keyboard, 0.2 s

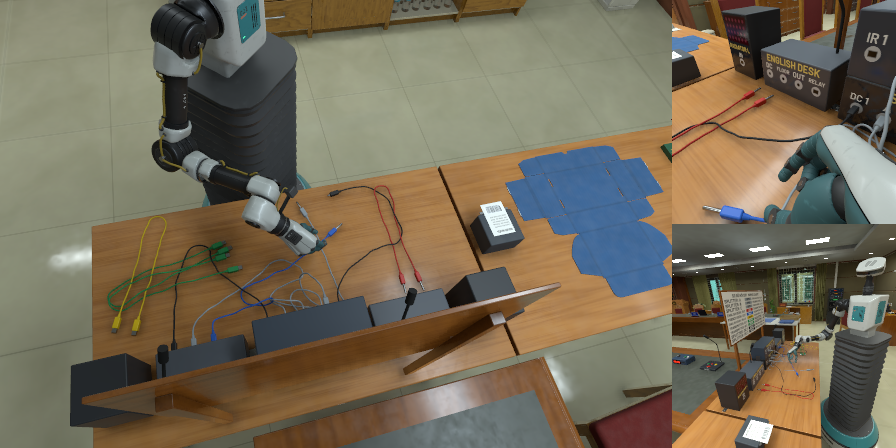R 44 1146 531, 47 79 39, 64 0 -77, 14, tips 15 26 124, 15 68 126, 6 43 74, -10 40 66, -21 39 60. Base. Camera 1231, 7 89 45, 100 -8 0

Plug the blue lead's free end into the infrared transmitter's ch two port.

> a1 f5 w4 q4
